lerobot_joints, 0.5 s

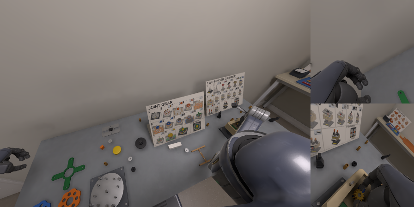R joints 74 31 -7 78 -1 -72 8, 276 -701 124, 1 0 -100, 27 -96 0, 12, tips 15 28 125, 15 65 126, 7 45 64, -10 42 57, -22 41 52. L joints 77 27 -31 115 37 -92 -16, 411 440 253, 17 3 -98, -97 -17 -17, 18, tips 15 -30 124, 24 -64 125, 6 -63 126, -10 -40 66, -21 -39 59. Torso joints 663. Base. Head -20 46. Camera 108 -28 726, 65 -24 -72, -34 -94 0
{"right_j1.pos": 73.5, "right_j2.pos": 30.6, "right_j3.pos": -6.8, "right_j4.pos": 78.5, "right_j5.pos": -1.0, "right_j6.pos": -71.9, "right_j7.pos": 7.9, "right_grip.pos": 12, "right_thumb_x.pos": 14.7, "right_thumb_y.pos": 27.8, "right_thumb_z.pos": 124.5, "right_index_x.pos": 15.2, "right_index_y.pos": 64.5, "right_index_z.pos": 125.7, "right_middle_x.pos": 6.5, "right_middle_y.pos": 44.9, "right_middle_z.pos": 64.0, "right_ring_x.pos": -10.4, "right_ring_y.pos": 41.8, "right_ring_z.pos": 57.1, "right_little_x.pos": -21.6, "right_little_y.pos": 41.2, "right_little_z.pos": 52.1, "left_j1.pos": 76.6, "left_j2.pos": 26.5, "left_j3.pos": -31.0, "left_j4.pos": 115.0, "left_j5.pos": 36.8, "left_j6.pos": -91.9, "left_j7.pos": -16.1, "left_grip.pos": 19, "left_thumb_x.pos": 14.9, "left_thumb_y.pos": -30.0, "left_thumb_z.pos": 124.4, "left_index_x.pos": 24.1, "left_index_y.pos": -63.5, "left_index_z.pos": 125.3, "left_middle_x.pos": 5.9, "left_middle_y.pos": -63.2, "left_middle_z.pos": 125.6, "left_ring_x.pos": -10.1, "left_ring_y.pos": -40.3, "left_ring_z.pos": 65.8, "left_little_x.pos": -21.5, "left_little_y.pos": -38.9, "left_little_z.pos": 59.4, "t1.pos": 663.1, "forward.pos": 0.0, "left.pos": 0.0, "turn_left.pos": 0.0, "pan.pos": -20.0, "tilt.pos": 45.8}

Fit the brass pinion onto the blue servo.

{"right_j1.pos": 73.5, "right_j2.pos": 30.6, "right_j3.pos": -6.8, "right_j4.pos": 78.5, "right_j5.pos": -1.0, "right_j6.pos": -71.9, "right_j7.pos": 7.9, "right_grip.pos": 21, "right_thumb_x.pos": 14.5, "right_thumb_y.pos": 22.3, "right_thumb_z.pos": 124.6, "right_index_x.pos": 15.2, "right_index_y.pos": 71.5, "right_index_z.pos": 125.8, "right_middle_x.pos": 6.5, "right_middle_y.pos": 44.9, "right_middle_z.pos": 66.0, "right_ring_x.pos": -10.4, "right_ring_y.pos": 41.8, "right_ring_z.pos": 59.1, "right_little_x.pos": -21.6, "right_little_y.pos": 41.2, "right_little_z.pos": 54.1, "left_j1.pos": 76.6, "left_j2.pos": 26.5, "left_j3.pos": -31.0, "left_j4.pos": 115.0, "left_j5.pos": 36.8, "left_j6.pos": -91.9, "left_j7.pos": -16.1, "left_grip.pos": 19, "left_thumb_x.pos": 15.1, "left_thumb_y.pos": -30.1, "left_thumb_z.pos": 124.4, "left_index_x.pos": 24.1, "left_index_y.pos": -63.6, "left_index_z.pos": 125.3, "left_middle_x.pos": 5.9, "left_middle_y.pos": -63.2, "left_middle_z.pos": 125.6, "left_ring_x.pos": -10.2, "left_ring_y.pos": -39.6, "left_ring_z.pos": 65.0, "left_little_x.pos": -20.9, "left_little_y.pos": -38.2, "left_little_z.pos": 58.7, "t1.pos": 663.1, "forward.pos": -0.1, "left.pos": -0.2, "turn_left.pos": 0.0, "pan.pos": -20.0, "tilt.pos": 45.8}
